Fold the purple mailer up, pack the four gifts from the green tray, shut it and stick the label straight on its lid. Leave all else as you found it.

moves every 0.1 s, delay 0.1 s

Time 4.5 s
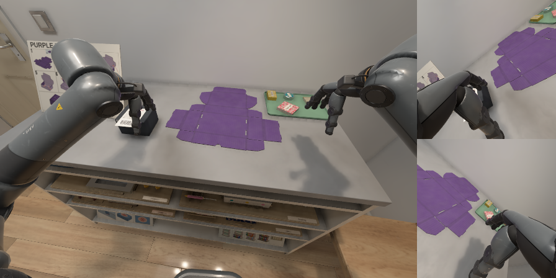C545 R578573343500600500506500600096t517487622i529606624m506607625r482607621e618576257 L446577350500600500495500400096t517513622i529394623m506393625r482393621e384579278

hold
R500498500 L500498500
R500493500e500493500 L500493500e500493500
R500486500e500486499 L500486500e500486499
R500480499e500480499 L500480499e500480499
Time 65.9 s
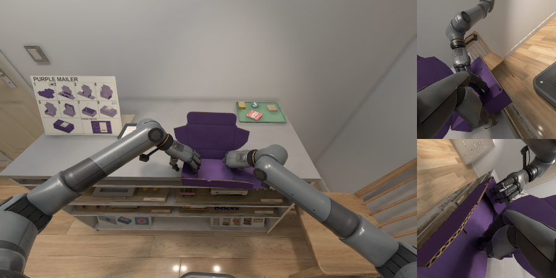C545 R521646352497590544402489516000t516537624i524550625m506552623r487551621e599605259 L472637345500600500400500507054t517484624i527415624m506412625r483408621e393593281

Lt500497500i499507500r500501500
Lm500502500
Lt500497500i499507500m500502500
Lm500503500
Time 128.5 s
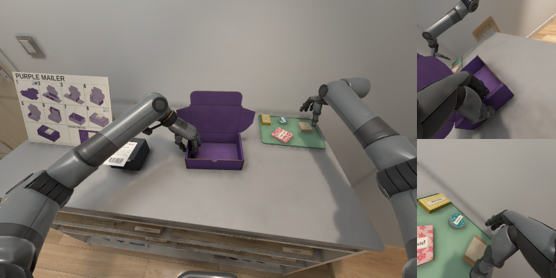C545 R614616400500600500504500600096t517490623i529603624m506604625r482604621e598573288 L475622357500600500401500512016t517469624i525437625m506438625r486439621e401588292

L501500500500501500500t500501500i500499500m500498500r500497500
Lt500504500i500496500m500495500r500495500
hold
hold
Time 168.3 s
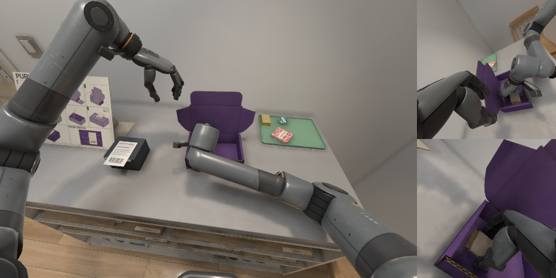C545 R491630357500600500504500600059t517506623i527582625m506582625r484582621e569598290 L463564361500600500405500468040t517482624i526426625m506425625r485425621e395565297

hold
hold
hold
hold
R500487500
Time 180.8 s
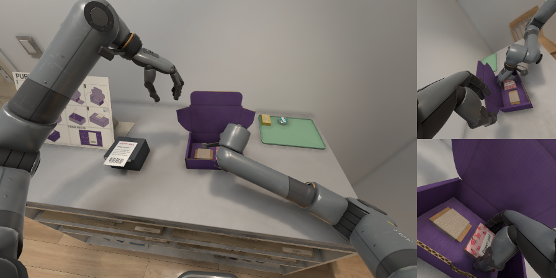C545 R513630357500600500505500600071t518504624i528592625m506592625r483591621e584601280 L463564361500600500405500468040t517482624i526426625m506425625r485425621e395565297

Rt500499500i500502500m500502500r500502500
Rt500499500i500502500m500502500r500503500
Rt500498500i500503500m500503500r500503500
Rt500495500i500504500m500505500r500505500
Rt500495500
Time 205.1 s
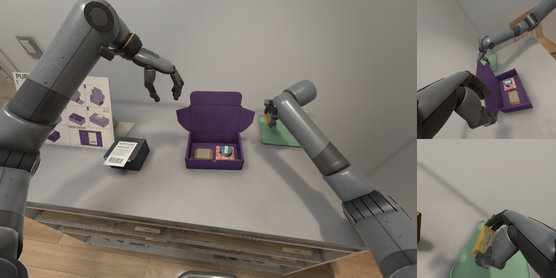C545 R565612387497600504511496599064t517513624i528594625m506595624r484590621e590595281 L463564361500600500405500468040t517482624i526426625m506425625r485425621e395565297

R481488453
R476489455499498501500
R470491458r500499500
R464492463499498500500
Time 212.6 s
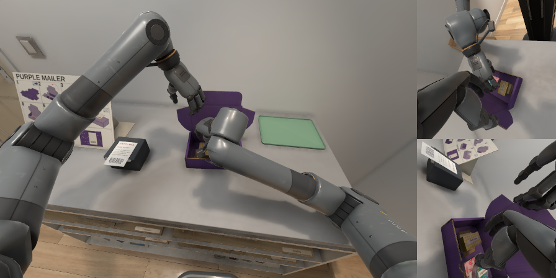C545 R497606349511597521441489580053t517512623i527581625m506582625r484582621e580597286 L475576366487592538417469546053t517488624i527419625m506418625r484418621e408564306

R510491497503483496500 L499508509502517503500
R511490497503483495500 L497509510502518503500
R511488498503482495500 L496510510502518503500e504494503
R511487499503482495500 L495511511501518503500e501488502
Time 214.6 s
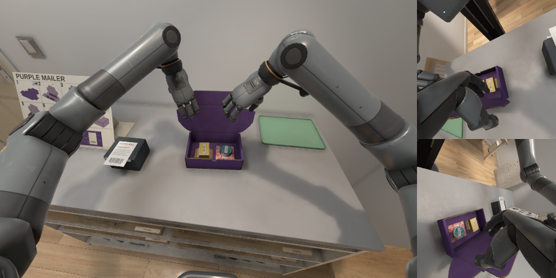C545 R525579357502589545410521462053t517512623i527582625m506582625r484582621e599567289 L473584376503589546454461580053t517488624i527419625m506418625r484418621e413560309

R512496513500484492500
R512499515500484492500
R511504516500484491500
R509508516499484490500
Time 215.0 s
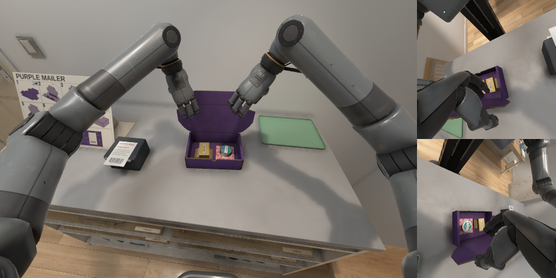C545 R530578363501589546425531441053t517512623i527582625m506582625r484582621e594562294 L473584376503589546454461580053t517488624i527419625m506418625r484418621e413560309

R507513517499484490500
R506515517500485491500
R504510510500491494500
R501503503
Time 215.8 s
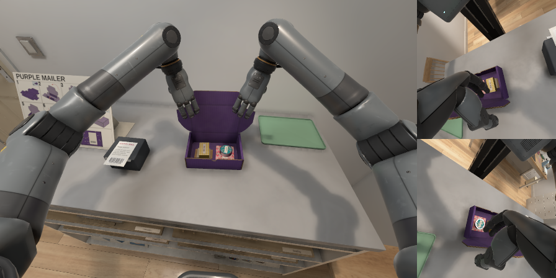C545 R533584371503589545446539426053t517512623i527582625m506582625r484582621e586559300 L473584376503589546454461580053t517488624i527419625m506418625r484418621e413560310

R500501501
hold
hold
hold
R498511501 L501511502
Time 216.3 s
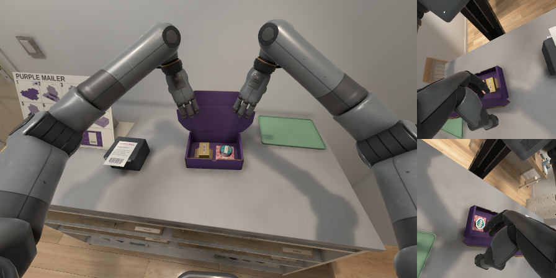C545 R533584371503589545446539426053t517512623i527582625m506582625r484582621e586559300 L473584376503589545454461580053t517488624i527419625m506418625r484418621e413560309

R496522503 L502521503500499500500
R495527504 L503526504
R496524504500501501500 L503524504500498499500
R497514500501507504500 L503514501500493496500
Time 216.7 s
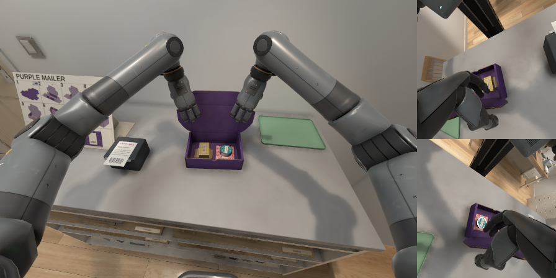C545 R532591372503589545446539426053t517512623i527582625m506582625r484582621e585562300 L473592377503589545453461579053t517488624i527419625m506418625r484418621e414563309

R498504497501513507500 L502504497500487494500
R498498496501516508500e514506490 L502498495500484492500
R498498496501517509500 L502498495499483491500
R498499496500516509500 L501498496499484491500
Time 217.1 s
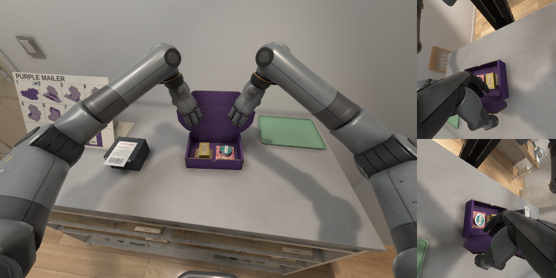C546 R531595372502589545434535434053t517512623i527582625m506582625r484582621e589566297 L474595377502589546441464572053t517488624i527419625m506418625r484418621e411567307

R498499496500515508500t500501500m500499500r500499500 L502499496500485492500t500499500m500501500r500501500
R497498496500515508500 L502498496500485492500r500501500
R497498495500514508500r500500501 L502497495500485492500t501497500i500501500r500503500
R497497495501514508500t501505500i500497500m500499500r500499500 L503498494499485492500t501498500r500501500
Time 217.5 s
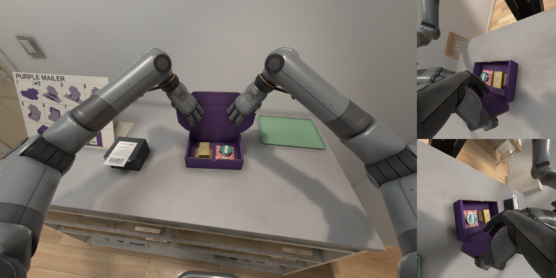C546 R530594370503589545415525454054t516511623i527582625m506581625r484582621e594570293 L475594375502589545420475554054t516489624i527419625m506419625r484417621e405571303

R496498495501514509500t502510500i500495500m500498500 L504497495499486491500t502493500i500503500m500502500
R496497495500514510500t503515499i499492499m500496499 L505497495499486490500t502487499i500506499m500503499r500502500
R495497495500514512500t503515498i500493499 L505497494499486488500t502481498i499509499m500505499e487508487
R494497495500513512500t502515498i499493499m500495499r500498500 L505496494499487488500r500503500
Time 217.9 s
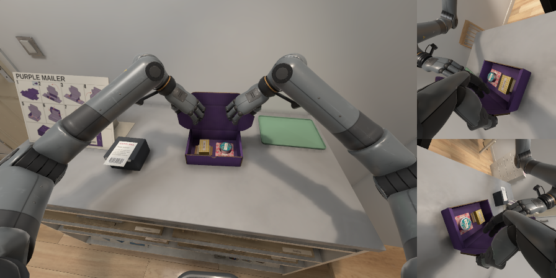C545 R528593368501590545405514473045t516516623i526577625m506579625r484583621e598574288 L477593373504589545408486536047t516485624i526422625m506420625r484417621e401575299

R493496495500512512500t502511499m500495500 L506496494499488488500t502485497i499507499m500506499
R491496495500510513500t501507499 L507497494499490487500t501491499m500506500
R491497495500507514500i500498500m500497500r500499500 L508497495498493486500t501495499i500503500r500502500
R491498496500503513500t501503500i500499500m500498500r500499500 L509497495498497487500t501499500i500500501
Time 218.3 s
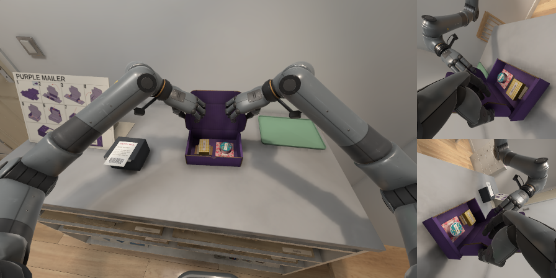C545 R525591366493589545401496490030t516524623i526570624m506574624r484581621e601579283 L479592370512589544402504520028t516473622i526431623m506427623r485421621e397579293

R490499497500500511500t501502500 L510497495499500489500m500501500
R490499498501496508500t501502500i500501500 L509498497500504492500t501499500i500499500r500501500
R491499498501493505500t501498501i500504501m500501501r501493500 L509499497501507494500t500501500i500498500m500499500r500504500
R494500499501494503500 Lt500502501i500497501m500498501r500505500
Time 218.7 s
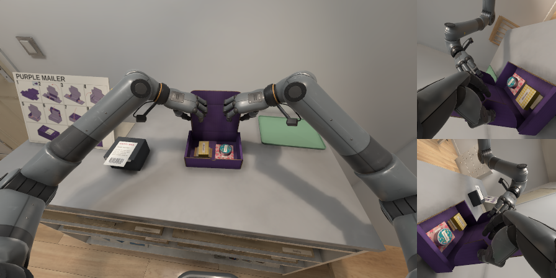C545 R521591364479587545402481491031t516522623i526569624m506572624r484580621e601583280 L483591368526587543404520519030t517477623i526431624m506429624r485422621e396584290

Ri500502501 L503500499i500497501
Lt500499500i500498500
Rt500503499 L501500500500501500500
Rt500504499 Lt500497499
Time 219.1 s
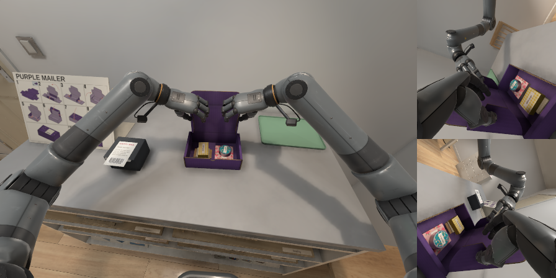C545 R520590364474586545403478486038t517518624i526573625m506573625r485573621e600584280 L485591368530585542405522523037t517482624i526428625m506428625r485427621e397584290

Rt500505499 Lt500496499
R500500500 L500500500t500495499
Rt500506499
R500499499 Lt500495500
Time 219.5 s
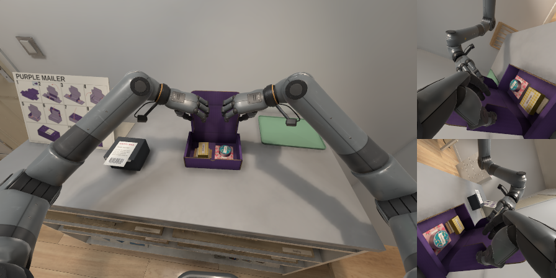C546 R520591364474586545403478486038t517518624i526572625m506573625r485573621e600584280 L485591368530586542405522523037t517481623i526427625m506428625r485427621e397584291

R500499498t500506499 L501500499
Rt500506499 Lt500495500
Rt500506499
Rt500506499
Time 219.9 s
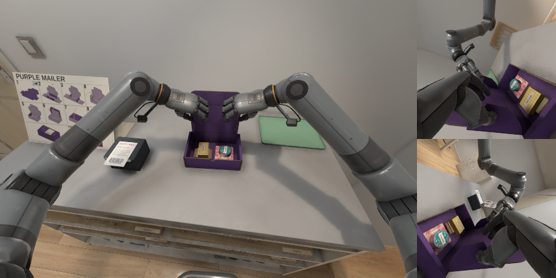C545 R520590364474586545403478486036t517520623i526572625m506573625r485573621e600584280 L485591368530585542405522523036t516480624i526427625m506428625r485427621e397584291

Lt501495499
hold
Rt500506500
hold
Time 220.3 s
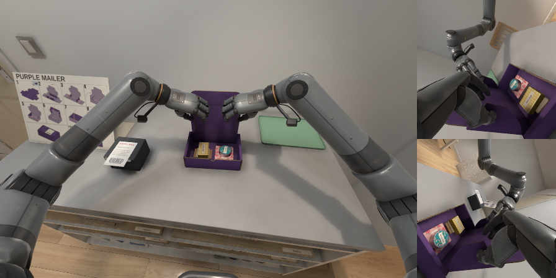C546 R520590364474586545403478486035t517521623i526572625m506573625r485573621e600584280 L485591368530585542405522523035t517479624i526427625m506428625r485427621e397584290

hold
hold
hold
R503500500501499495500t499501499i500503500m500502500r500502500 L497500499501502505500t500499500i500498500m500497500r500498500
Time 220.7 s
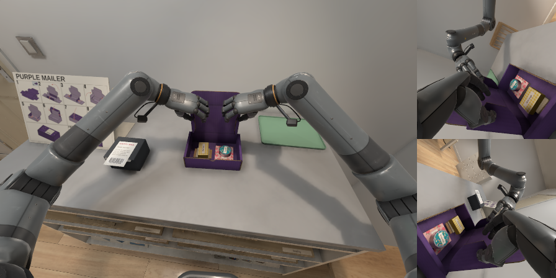C545 R520590364474586545403478486034t517522624i526572625m506573625r485573621e600584280 L485591368530586542405522523034t517478623i526427625m506428625r485427621e397584290

R507501499501497491500i500502500r500501500 L493501499502503509500t500501500i500497500
R508501495501496489500t499499500i500503500m500503500r500502500 L492501497503504511500t500502500r500498500
R507501491501495489500t500499500i500501500m500501500 L492502494502504510500t500502500m500499500r500498500
R506500486502494489500t500497500i500503500m500502500r500503500 L492501489502505510500t500503500i500498500m500498500r500498500
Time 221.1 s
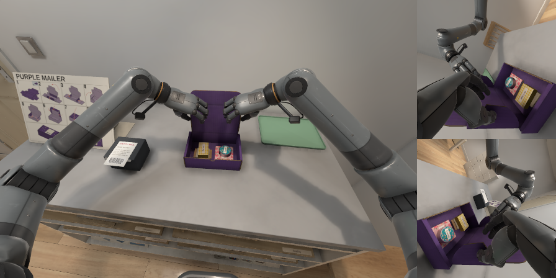C546 R522591363482587545402489483037t516521623i526575625m506575625r485574621e601581281 L482591367523587543404512527038t517480623i526425625m506425625r485425621e397582292

R505498483501494490500t501501500i500496500m500497500r500497500 L493500484502506510500t500499500i500502500m500503500r500504500
R503491485499499494500t500501500i499494500m500494500r500495500 L494502482499504508500t500499500i500505500m500505500r500505500
R501482492498505498500t500501500 L495507484496501506500t500499500r501506500
R499473499496510501500t500502500i500499500m500500499r500494500 L495514489491496504500i500505500m500504500
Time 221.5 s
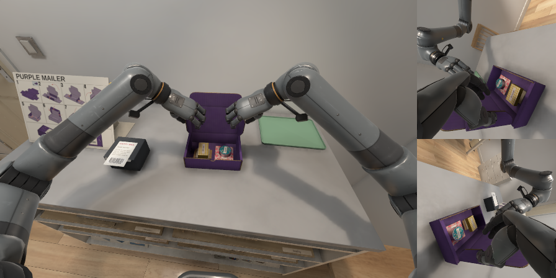C545 R525590357491589545403502477036t517520624i526572625m506573625r485573621e603578281 L479592362514589543406498534038t517481624i526426625m506427625r485427621e394578291

R497468504495515504500t501508499i500497499m500499499r500498500 L496519493487492503500t500495500i500501500m500501500
R496469506496517506500t501514497i500494498m500497499 L497521494485490502500t501488498i500504499m500503499
R496472505496517507500t500502500i500499500m500498500 L498521494485490502500t500498500i500501500m500501500
R496475503496518507500t500501500i500498500 L497521493485490502500t500499500m500501500
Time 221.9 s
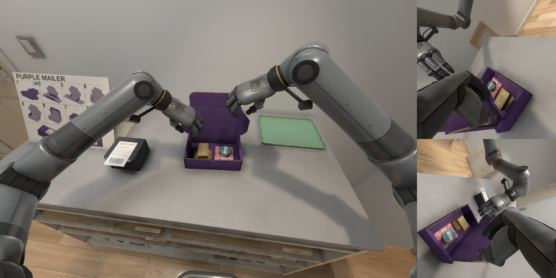C546 R524578358495591541400496496025t517527623i525568624m506570624r485569621e603573283 L477600357506596529403499525029t517477623i526431624m506430625r485430621e394579291

R496478502497518507500t499495502i500502501m500500501 L497521494485490501500t500496500i500503500m500502500
R495480502498517506500t500497501 L497522494485490501500t500500501i500500501m500499500
R495483502498517506500 L497520495487490502500t500501500i500499500m500499500
R495486502498517507500i500501500 L498512496492494501500m500499500
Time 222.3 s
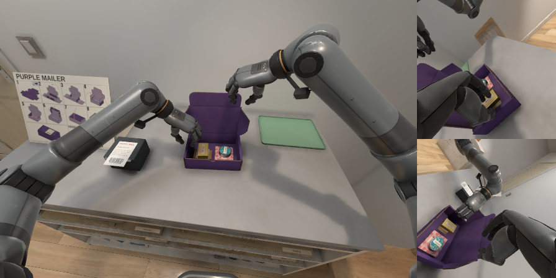C545 R522568359497593538403487523026t517525624i525568625m506569625r485569621e603570285 L476609354501600507401501510024t517473623i525433625m506432624r485430621e395581291

R495487501498517507500
R495489500499517507500 L500499500500500500500
R495491501499518507500
R494494502499518507500 L500500500
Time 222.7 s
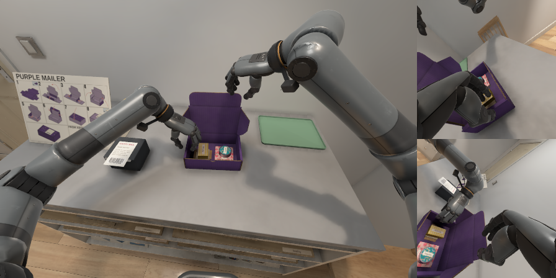C545 R520562359497593536414479547027t517525624i526569625m506569625r485569621e602569286 L475612353500600500400500505028t517476623i526431624m506431625r485430621e396582291

R494495503499518507500
R494497503500517506500
R494497503500517506500
R494499503500517507500
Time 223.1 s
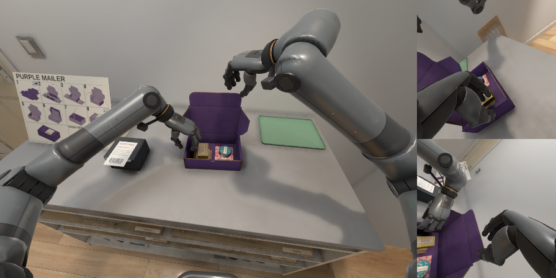C545 R518560361497593535432472568027t517525624i526569625m506569625r485569621e600570288 L475612353500600500400500505028t517476623i526431624m506431625r485430621e396582290

R494500504500517507500
R494502505500518506500
R494502505501518506500
R493503506501518507500
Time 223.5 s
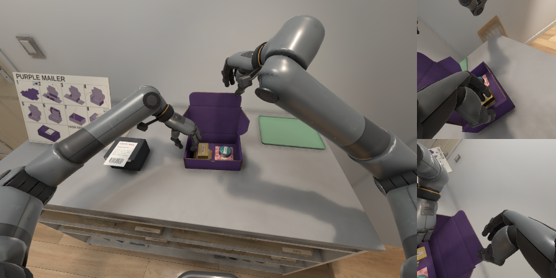C545 R515560363497593536455467583027t517525624i526569625m506569625r485569621e596572291 L475612353500600500400500505028t517476623i526431624m506431625r485430621e396582291

R493504507501518507500
R494505508501517506500
R494505509501517506500
R493505510501518506500
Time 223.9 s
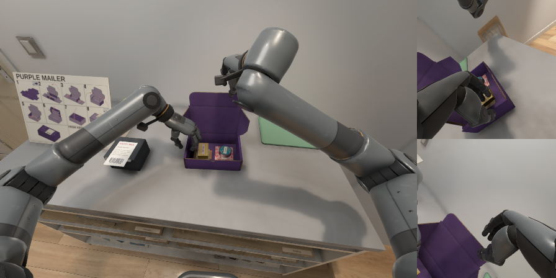C545 R513561366497593538482462591027t517525624i526569625m506569625r485569621e590573295 L475612353500600500400500505028t517476623i526431624m506431625r485430621e396582291

R494506509501516505500
R496504506501510503500
hold
hold
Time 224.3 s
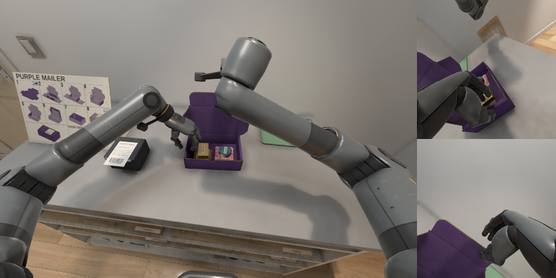C546 R510564369499592539505461592027t517525624i526569625m506569625r485569621e583574298 L475612353500600500400500505028t517476623i526431624m506431625r485430621e396582290

R501500499500500500500
hold
hold
hold
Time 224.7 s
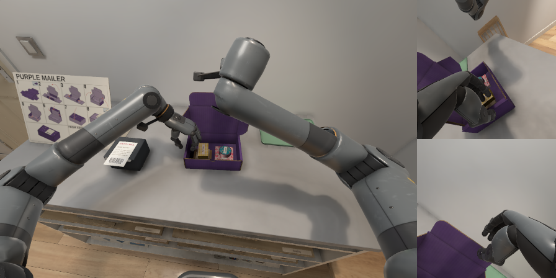C545 R510563369499592540506461592027t517525624i526569625m506569625r485569621e582574298 L475612353500600500400500505028t517476623i526431624m506431625r485430621e396582291

hold
hold
R500512504498500500500e501501499 L498512498
R500524508496501500500t500501500r500498500e501505498 L496523496500501500500t500498500i500502500m500503500r500504500
R500524508496501500500t500505499i500498499m500498499e501507497 L495523496t500496500i500504500m500505500r501506500
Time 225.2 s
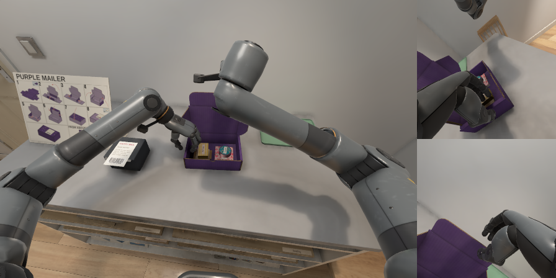C545 R510567371499593538506463593027t517525624i526569625m506569625r485569621e583575298 L474616352500600500400500505028t517476623i526431624m506431625r485431621e395583290

R499516505t500502500i500498500m500497500r500498500 L497515498m500505500
R500508502501500500500t500503500m500499500r500497500 L499508499t500496500i500504500m500505500r501506500
Rt501510498i500495499m500498499r500495500 Lt500497500i500504500m500505500r501506500
R501500499502500500500t500503500i500497500m500496500 L500500499t500497500i500504500m500505500r501506500
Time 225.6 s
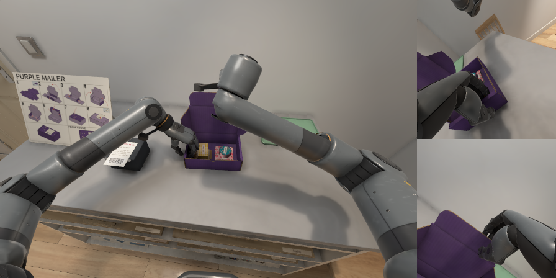C546 R510573372499593536507464593023t517528623i525567624m506567625r486567621e583577297 L474621351500600500400500506019t517472623i525435624m506436625r486437621e395585288

R500500499503500500500t500502500i500497500m500496500r500495500 Lt500497500i500504500m500505500r501506499
R500500499503500500500t499500501i500498501m500496501r500495500 Lt500497500i500504500m500505500r500500499
R499500498503500500500i500497500m500495500r500495500 Lt500496500i500504500m500505500
R499500498503500500500t500503500i500496500m500495500r500495500 Lt500496500i500505500m500501500r500498500
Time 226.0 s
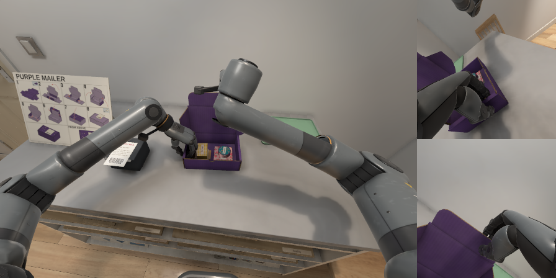C545 R510573372499592540507461592013t517532623i525563625m506562625r486560621e584578296 L473621351500600500400500506009t517468623i525441625m506443625r486442621e395585287

R500500499503500500500t500504500i500495500m500495500r500495500 Lt500501500i500505500
R500501499503500500500t500504500m500495500r501494500 Lt500499500i500502500m500502499
R500501498503500500500t500504500i500495500m500495500 Lt501490497i500505498m500505498r500501500
R500500498503500500500t500499500i500495500m500495500r500499499 Lt502479493i499509496m500508497r500503499
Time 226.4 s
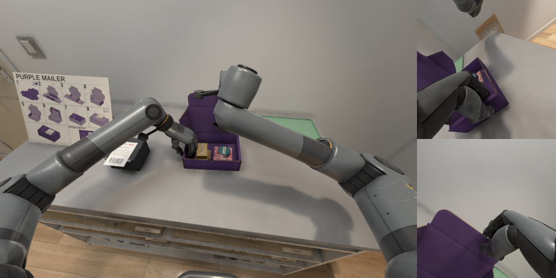C545 R510573372499590543507457590005t517536623i525558625m506556625r487555622e584579296 L473621351500600500400500506008t517468624i524444625m506443625r486441621e395585288

R500500499503500500500i500495500 Lt503472489i499514494m500509496r500504499
Rt500505499i500498499m500498499r500497499 Lt503474489
Rt502516495i500494497m500497498r500498499 Li499514494m500510496
Rt503525490i499489494m500494496r500497499 Lr500502499
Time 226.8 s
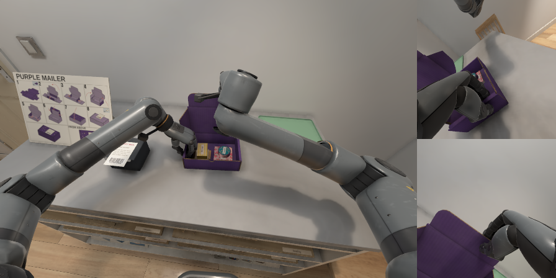C545 R510573371499588547507454588001t517536624i524554624m506553625r487554621e585579295 L473621351500600500400500506004t517464623i524444624m506444625r487443620e395585287

Rt504527488i499487494m500492496r500495498 Lr500503499
Rr500495498
R500499500501501500500t504525489m500492496
L501499500
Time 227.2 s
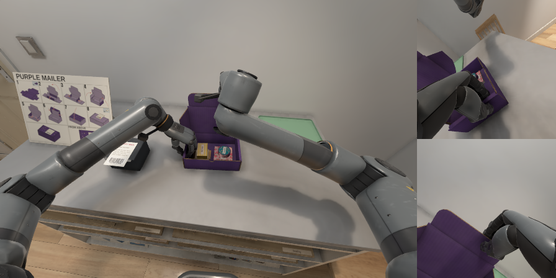C545 R510573371499589546507454588000t516539623i524553624m506553625r487555621e585579295 L473621351500600500400500506004t517464623i524444624m506444625r487444620e395585287

hold
R500500499500500500500
hold
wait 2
R500501498508501500500
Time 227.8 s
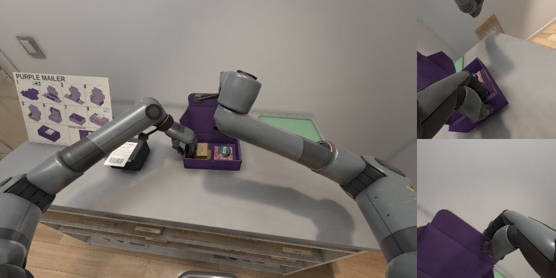C545 R510573371500588547507453588000t516539623i524553624m506553625r487555621e585579295 L474621351500600500400500506004t517465623i524444624m506444625r487444620e395585288

R500502496516501499500
R500503494519501499500
R500504494519501499500e510507490
R499506493519501499500
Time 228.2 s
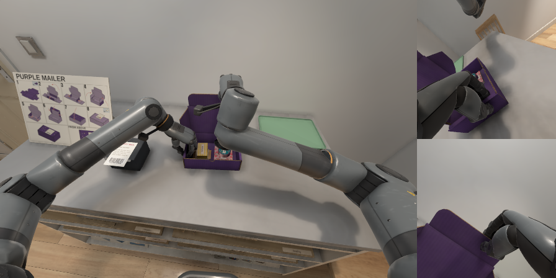C545 R510573370501579562507438578000t516539623i524553624m506553625r487555622e588583292 L474621351500600500400500506004t517465623i524444624m506444625r487444620e395585288

R499507493519501499500
R499509492519501499500
R500510492519501499500t505524490m500490495r501493497
R500512493519501498500
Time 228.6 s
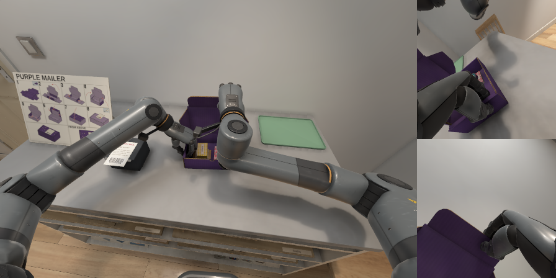C545 R510574368503559581507419558000t516539623i524554624m506554625r487556622e591586287 L474621351500600500400500506004t517465623i524444624m506444625r487444620e395585288

R499514494519501498500
R499517494519501499500e500507495
R499520495518500499500
R499523497516500499500
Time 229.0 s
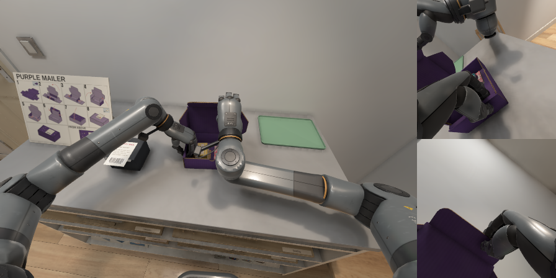C545 R510577364505534594505406533000t517540623i524554624m506554625r487556622e592590285 L474621352500600500400500506004t517465623i524444624m506444625r487444620e395585288

R499524498513500499500t503517493i499489495m500492495r500495498
R499519498505500500500t501506498i500497499m500497499r500499500
R499513498497500501500t500500499i500501501m500501501r500502501
R499510498494500501500t500499500i500502501m500502501r500503501
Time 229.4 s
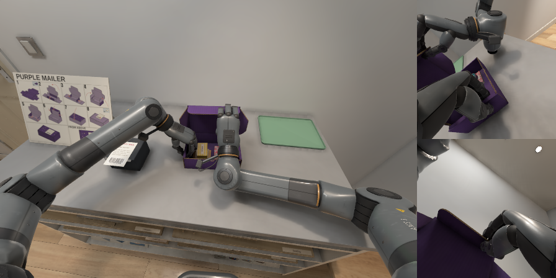C545 R510584362505516599504401515000t516539623i524553624m506554625r487554621e591592283 L474621351500600500400500506004t517465623i524444624m506444625r487444620e395585288

R499509499493500500500t500501500m500499500
R499510500491500500500t501500500m500499499r500501500
R499511500490500501500t500499500i500500499m500500499r500502500
R499512500489500501500t500492500i501507499m500506498r499507499
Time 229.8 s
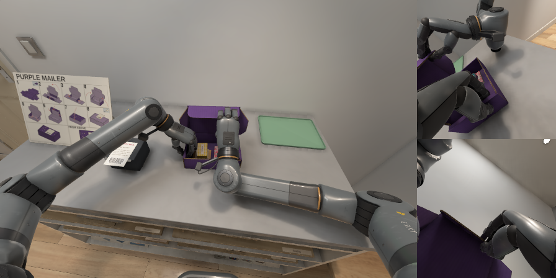C545 R509587361505525597504403525004t516538623i524558625m506559627r486558622e591594282 L474621351500600500400500506004t517465623i524444624m506444625r487444620e395585288

R499512501489500501500t500497499i500502498m500501497r500502499e501500499 Lt504475490m500510495
R500512502490500500500t501492499i501506498m500504497r499506499
R500511503491500500500t500496500m500499497r500503500
R500511503491500501500t500491501i501510499m500503497r499508500
